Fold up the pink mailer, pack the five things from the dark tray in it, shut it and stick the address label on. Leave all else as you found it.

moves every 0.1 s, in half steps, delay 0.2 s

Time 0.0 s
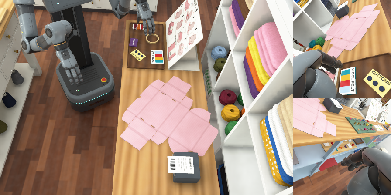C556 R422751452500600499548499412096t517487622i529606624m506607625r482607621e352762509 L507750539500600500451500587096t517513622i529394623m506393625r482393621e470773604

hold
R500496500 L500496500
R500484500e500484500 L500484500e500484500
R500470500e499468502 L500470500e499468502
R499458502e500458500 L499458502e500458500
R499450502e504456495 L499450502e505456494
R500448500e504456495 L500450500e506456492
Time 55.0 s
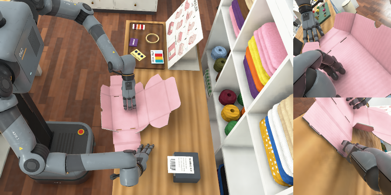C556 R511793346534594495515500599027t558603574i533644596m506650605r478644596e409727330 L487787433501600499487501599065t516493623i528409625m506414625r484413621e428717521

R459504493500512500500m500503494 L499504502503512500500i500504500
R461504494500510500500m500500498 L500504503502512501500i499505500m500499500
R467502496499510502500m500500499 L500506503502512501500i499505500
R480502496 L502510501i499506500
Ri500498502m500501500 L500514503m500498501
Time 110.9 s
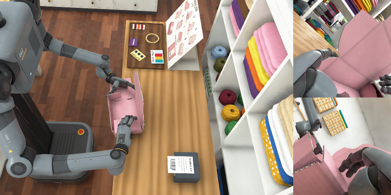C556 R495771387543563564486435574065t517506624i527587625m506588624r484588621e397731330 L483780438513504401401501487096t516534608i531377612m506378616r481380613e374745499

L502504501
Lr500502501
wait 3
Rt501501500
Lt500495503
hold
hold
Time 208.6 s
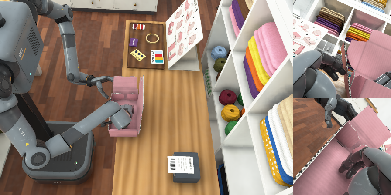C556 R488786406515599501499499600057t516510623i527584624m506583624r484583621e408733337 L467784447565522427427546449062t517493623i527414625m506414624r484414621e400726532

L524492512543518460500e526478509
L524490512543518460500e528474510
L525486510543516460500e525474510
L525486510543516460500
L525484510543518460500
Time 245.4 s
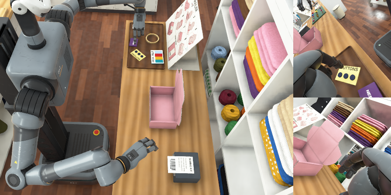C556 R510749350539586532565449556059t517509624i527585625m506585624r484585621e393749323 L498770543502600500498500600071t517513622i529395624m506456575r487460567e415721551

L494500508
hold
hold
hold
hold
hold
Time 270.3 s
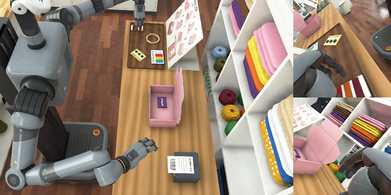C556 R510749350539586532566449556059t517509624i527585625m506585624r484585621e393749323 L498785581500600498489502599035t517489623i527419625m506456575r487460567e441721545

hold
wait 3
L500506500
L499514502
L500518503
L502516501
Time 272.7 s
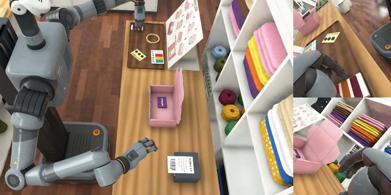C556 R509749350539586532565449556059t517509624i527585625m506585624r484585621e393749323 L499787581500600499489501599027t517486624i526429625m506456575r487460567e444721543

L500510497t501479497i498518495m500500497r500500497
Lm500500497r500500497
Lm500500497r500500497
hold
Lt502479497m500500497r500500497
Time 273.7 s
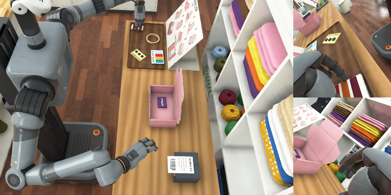C556 R510750350539586532566449556059t517509624i527585625m506585624r484585621e393749323 L499785581500600498489502599018t516479623i525435624m506456565r487459558e442721544

L529416461500494500500t503481496r500499499e467472522
L551438434500490500500r500498499e481488510
L572462412499486502500e500506497
L585474399497482500500e513514490
L587478396498482499500
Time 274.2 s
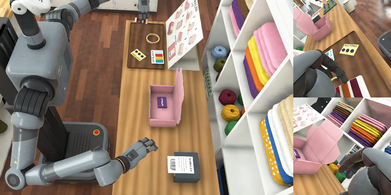C556 R509749350539586532565449556059t517509624i527585625m506585624r484585621e393749323 L507765571500600499483501599018t515480624i525436624m506455564r486457556e434717549

L581478394500482497500
L574482387500482497500
L559486380498486499500
L537492373
L520496367500502497500
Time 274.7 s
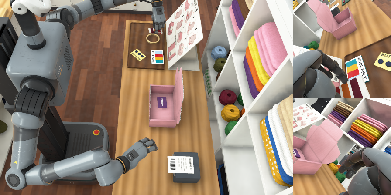C556 R510749350539586532566449556059t517509624i527585625m506585624r484585621e393749323 L527760544500600499469501595018t515480624i525436624m506455564r486457556e439721545

L509498365501504498500
L503498363498504499500
L503500363498504499500
L503502366498504499500
L503502366500504500500
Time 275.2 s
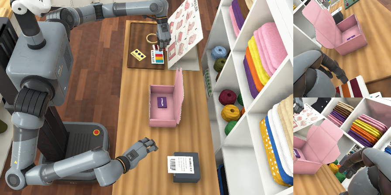C556 R510749350539586532566449556059t517509624i527585625m506585624r484585621e393749323 L532759504500600498469502595018t515480624i525436624m506455564r486457556e443728541

L503500366500504500500
L503500363498504499500
L502500365
L502500365500504497500
L503498366
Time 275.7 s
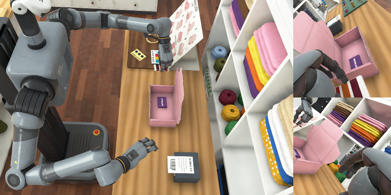C556 R510749350539586532566449556059t517509624i527585625m506585624r484585621e393749323 L533759467499600498472502596019t515480624i525436624m506455564r486457556e452733531

L503500366500504500500
L503500366498504499500
L502500365498504499500
L502518386
L505550421
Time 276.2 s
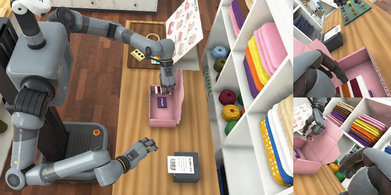C556 R510750350539586532566449556059t517509624i527585625m506585624r484585621e393749323 L534759430500600498476502597019t515480624i525436624m506455564r486457556e466735513

L504574460
L504586488498502499500
L506584502
L505570504
L502554501
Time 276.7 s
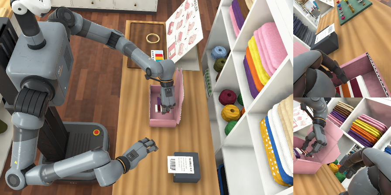C556 R510749350539586532566449556059t517509624i527585625m506585624r484585621e393749323 L535775414499600498478502597019t515480624i525436624m506455564r486457556e469738500

L499542502
L499528502t502490499i499508498
L500514503t500501500i500501500
Li500499500
Lt500502500i500499500
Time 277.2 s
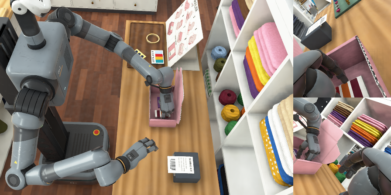C556 R510749350539586532566449556059t517509624i527585625m506585624r484585621e393749323 L535786414500600498478502597019t515481624i525436624m506455564r486457556e467742498

Lt500503500i500498500
Lt500504500i500498500
Lt501509500i501490500m500501504r500502504
Lt501514500i501486500m500500506r500501505
Lt502514500m500500506r500501505
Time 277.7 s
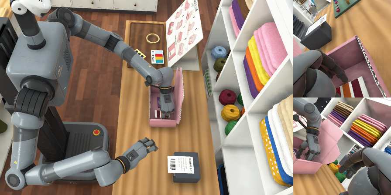C556 R510749350539586532566449556059t517509624i527585625m506585624r484585621e393749323 L535786414500600498478502597022t515482623i525432625m506455564r486457556e467742498

Lt502512500m500500506r500501505
Li500498500m500501505r500501505
Lt500498500r500501504
Lt500494500m500500502
Lt500493500
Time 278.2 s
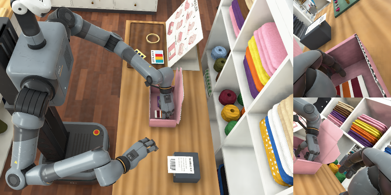C556 R510749350539586532566449556059t517509624i527585625m506585624r484585621e393749323 L535787415500600498478502597043t517497623i527419625m506456573r487459565e467742498

Lt500495500
L500500500
hold
L500484500t499502500i500497500
L498458499
L492430501t500502500
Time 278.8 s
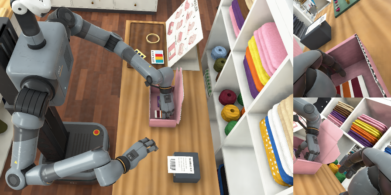C556 R510749350539586532566449556059t517509624i527585625m506585624r484585621e393749323 L535787415500600498478502597036t517490623i527419625m506456575r487460566e467742498

L476408504
L468406523
L470422556
L480448592
L489476618
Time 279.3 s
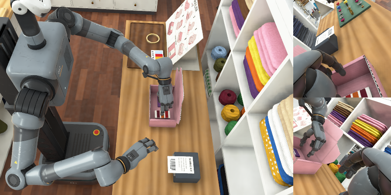C556 R510750350539586532566449556059t517509624i527585625m506585624r484585621e393749323 L531768417501600498478502597039t517492623i527416625m506456575r487460566e468739503

L494494631
L494500634
L494500637
L493498636
L495500636500496503500t500502500i500498500
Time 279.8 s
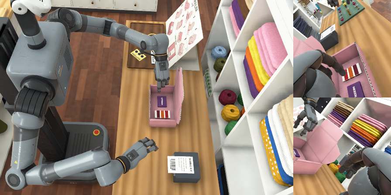C556 R510749350539586532566449556059t517509624i527585625m506585624r484585621e393749323 L528761447501600497478503597039t517492623i527416625m506456575r487460566e457737523

L497504637500486503500e444490547
L495508636502476501500t500505500i501495500
L494510634502466501500
L494510634502460501500t500504500i500496500
L494512634502456501500t500505500i500495500
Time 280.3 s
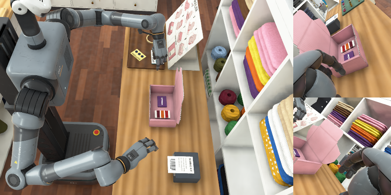C556 R510750350539586532566449556059t517509624i527585625m506585624r484585621e393749323 L527761484501600498468503595043t517494624i527413625m506456575r487460566e441734538

L495512633502458501500t500505500
L496512631500458500500t500506500i501494500
L496512631500458500500
L494512631502458501500t500506500i500493500
L494514631502456501500t500504500i500496500
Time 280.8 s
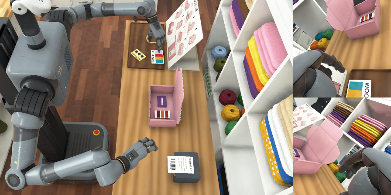C556 R510749350539586532566449556059t517509624i527585625m506585624r484585621e393749323 L525764521501600498434502575055t517502624i528406625m506456575r487460566e424731546

L494516631503456500500t500506499i500494499
L497534606503466500500i500497499
L498562560501482498500t500504499i500497499
L499562520500494500500
L500534503502498501500
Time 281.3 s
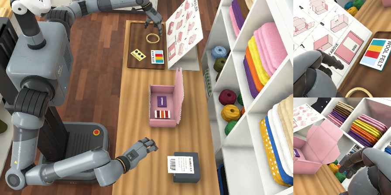C556 R510749350539586532565449556059t517509624i527585625m506585624r484585621e393749323 L524769555501600499410501544067t516510623i529397624m506456575r487460566e418729548

hold
hold
hold
hold
hold
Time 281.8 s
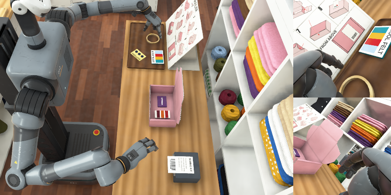C556 R510749350539586532566449556059t517509624i527585625m506585624r484585621e393749323 L524777558501600499409501542070t516512622i529396624m506456575r487460566e418732546

hold
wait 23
L503516503
L505534504
L503538503
L503530500
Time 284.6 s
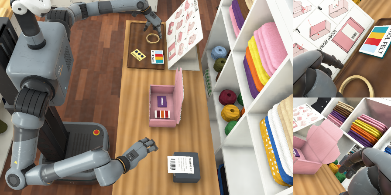C556 R510749350539586532566449556059t517509624i527585625m506585624r484585621e393749323 L524779558501600499409501542070t516512622i529396624m506456575r487460566e418732546

L500526500
L500522500
L500514500
hold
hold
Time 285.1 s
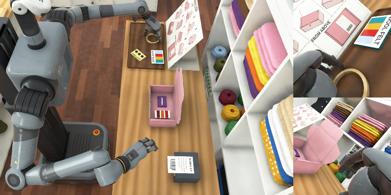C556 R510749350539586532566449556059t517509624i527585625m506585624r484585621e393749323 L524787558501600499409501542070t516512622i529396624m506456575r487460566e420735544

Lt500496501i499507501
Lt500494502i499509501
Lt500493502i499508501
Li499507500
Li499506500
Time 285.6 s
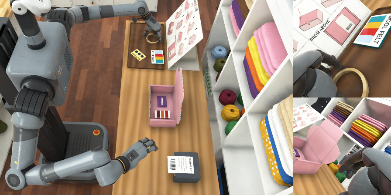C556 R510749350539586532566449556059t517509624i527585625m506585624r484585621e393749323 L524788558501600499409501542063t516509623i528403625m506456575r487460566e420735544

Lt500496500i499506500
Lt501498500i500502500
Lt500493502i499508501m500500499
Lt501486503i499516501m500500497r500500497
Lt501480503i499521500
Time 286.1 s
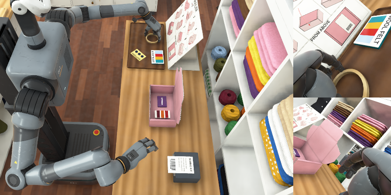C556 R510749350539586532566449556059t517509624i527585625m506585624r484585621e393749323 L524788558501600499409501542058t516506623i528407624m506456575r487460566e420735544

Lm500500497r500500497
Lm500500497r500500497
Lm500500497
Lm500500497r500500497
hold
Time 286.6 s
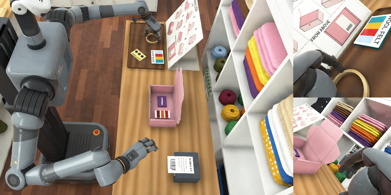C556 R510749350539586532566449556059t517509624i527585625m506585624r484585621e393749323 L524787558501600499409501542055t516504624i528409625m506456570r487459562e420735544

L500500500m500500497r500499497
L500488500
L500468500m500500497r500499498
L500438500
L499414494
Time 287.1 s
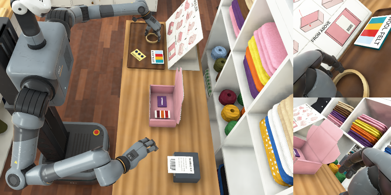C556 R510750350539586532566449556059t517509624i527585625m506585624r484585621e393749323 L524786558501600499409501542055t515504624i528409625m506456566r487459558e419735544

L503412471500504500500m500499499r500499499
L510422441500510500500
L516446407500514500500
L522466381500518500500
L522478371500520500500
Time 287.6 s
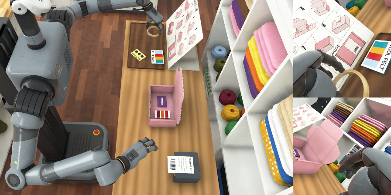C556 R510749350539586532566449556059t517509624i527585625m506585624r484585621e393749323 L526765549501600500411501546056t515504624i528409625m506455564r486457556e419729548

L519478369500518500500
L515484370500514500500
L512490368497510500500
L509496368497506500500t503482502
L506498366498506499500
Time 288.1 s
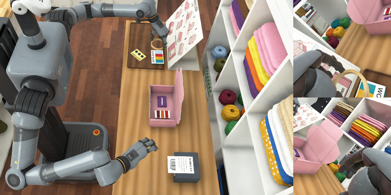C556 R510749350539586532566449556059t517509624i527585625m506585624r484585621e393749323 L531759514501600500420501559056t515504624i528409625m506455564r486457556e427731545

L503500366501506498500
L505500367500504500500
L505498367498504499500
L506498366498506499500
L505500367498506499500
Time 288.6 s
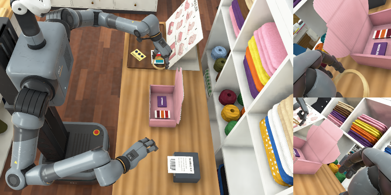C556 R510749350539586532566449556059t517509624i527585625m506585624r484585621e393749323 L532759477500600500422500563056t516504624i528409625m506455564r486457556e440735538

L505500367498506499500
L503500366
L504504369501504498500
L505526393500504497500
L507552425498504499500
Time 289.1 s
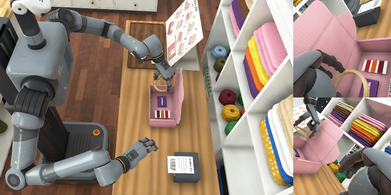C556 R510749350539586532566449556059t517509624i527585625m506585624r484585621e393749323 L534759440500600499426501567056t516504624i528409625m506455564r486457556e457740521

L506574464
L505582491
L502576504
L502558504
L500548503
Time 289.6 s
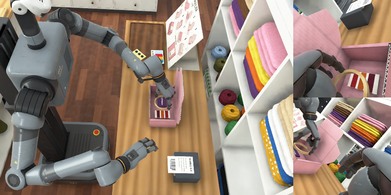C556 R510749350539586532566449556059t517509624i527585625m506585624r484585621e393749323 L535776426500600499427501569056t516504624i528409625m506455564r486457556e460744509

L500538503t502486502i499515500
L500522503t501496501i500505500
Lt500501500i500499500
Lt500501500i500499500
Lt500501500i500498500
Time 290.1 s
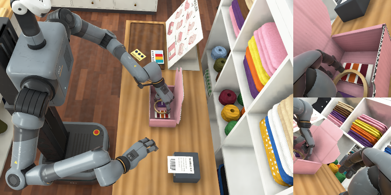C556 R510749350539586532566449556059t517509624i527585625m506585624r484585621e393749323 L535785427501600499427501568057t516505624i528409625m506455564r486457556e457748509

Lt500501500i500498500
Lt500504499i500493500m500500502r500501502
Lt501505498i501492500m500501505r500501505
Lt501503499i501493500m500502507r500502506
Lm500501507r500502506
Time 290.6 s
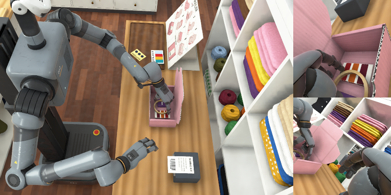C556 R510749350539586532566449556059t517509624i527585625m506585624r484585621e393749323 L535785427501600499427501568064t516509623i528402625m506455565r487458558e457748509

Lt500499500m500500506r500501505
hold
Lr500500502
Lm500500501
Lt500501500
hold
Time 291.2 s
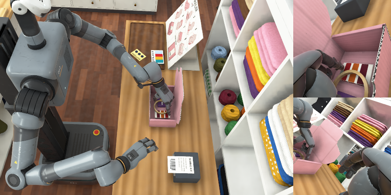C556 R510749350539586532566449556059t517509624i527585625m506585624r484585621e393749323 L535785427501600499427501568066t517510622i529399625m506456575r487460566e457748509

hold
L500474500
L497448500500504500500
L491436505502522501500
L482436509502542501500
L480434512502554501500
L476438519502558501500
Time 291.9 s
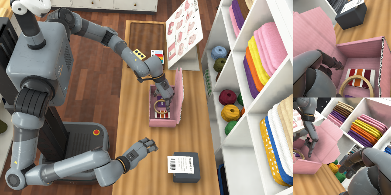C556 R510749350539586532566449556059t517509624i527585625m506585624r484585621e393749323 L534775427501600499435501576067t517511622i529399625m506456575r487460566e459744511

L473444545500552503500
L473452574500546503500
L475462598500540503500
L478472603500534503500
L486484568500520503500
